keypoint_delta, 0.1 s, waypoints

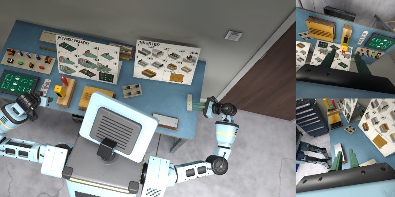R 371 1478 495, -77 57 27, 32 -1 95, 21. L -481 1388 496, 9 90 43, -98 0 21, 60. Base. Camera 1738, 6 94 34, 100 -6 0

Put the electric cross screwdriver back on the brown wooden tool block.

done
